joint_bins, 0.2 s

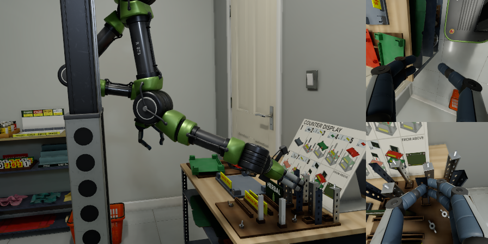R joints 31 0 71 70 -71 10, 564 -328 115, 84 2 -55, 2 -100 -1, 0, tips 0 -8 145, 12 8 146, -12 7 147. L joints -2 -52 132 0 -99 -2, 156 215 170, 37 -4 -93, -93 6 -37, 42, tips 0 30 146, 12 -29 147, -12 -29 147. Torso joints 818. Base. Camera 15 -1232 474, 19 97 -14, 98 -19 -3

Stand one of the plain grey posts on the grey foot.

125 120 157 122 123 150 0 128 128 128 128 128 128 128 128 128 128 128 128 128 128 128 85 128 128 128 128 128 128 128 128 128 128 128 128 128
